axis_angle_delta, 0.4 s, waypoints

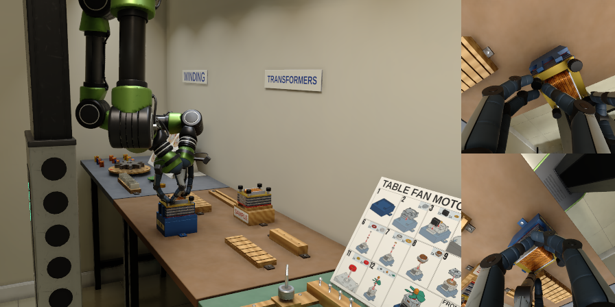R 223 -35 946, 1 5 -100, -80 60 2, 4, tips 0 -15 144, 12 -2 142, -12 16 147. L 301 31 947, -4 4 -100, -58 -81 -1, 7, tips 0 14 144, 12 -17 147, -12 -4 143. Base. Camera -216 -1375 1340, 43 88 -17, 90 -44 2

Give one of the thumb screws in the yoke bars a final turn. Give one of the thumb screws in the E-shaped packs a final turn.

right position: 0.3 0.3 0.0; rotation: 0.01 -0.01 1.00 55.3; gripper: 0.8; thumb: 0.0 -0.1 0.0; index: 0.0 0.4 0.0; middle: 0.0 0.2 0.0
left position: 0.4 0.0 0.1; rotation: 0.00 -0.01 1.00 56.0; gripper: 0.9; thumb: 0.0 0.0 0.0; index: 0.0 -0.1 0.0; middle: 0.0 -0.1 0.0
